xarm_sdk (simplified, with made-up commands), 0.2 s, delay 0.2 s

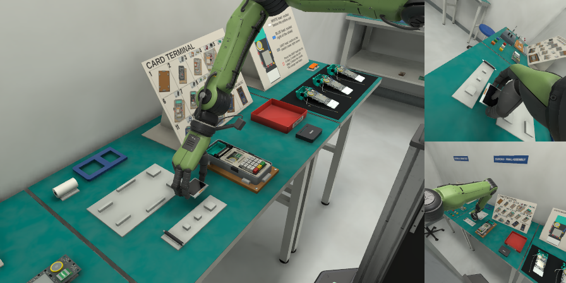R 346 -517 866, 0 0 -100, 100 5 0, 51, tips 15 13 124, 24 80 125, 7 80 125, -10 42 56. Base. Camera 804 -78 1443, -63 -52 -57, -64 77 0
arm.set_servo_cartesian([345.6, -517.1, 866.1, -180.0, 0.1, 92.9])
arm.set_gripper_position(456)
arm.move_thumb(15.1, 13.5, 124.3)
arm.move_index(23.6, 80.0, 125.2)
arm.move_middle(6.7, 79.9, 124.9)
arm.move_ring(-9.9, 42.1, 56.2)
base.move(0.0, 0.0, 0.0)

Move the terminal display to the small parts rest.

arm.set_servo_cartesian([339.0, -468.7, 859.9, -180.0, 0.1, 91.1])
arm.set_gripper_position(326)
arm.move_thumb(15.9, 26.2, 122.6)
arm.move_index(23.7, 74.3, 125.4)
arm.move_middle(6.6, 73.8, 123.6)
arm.move_ring(-9.8, 41.3, 56.7)
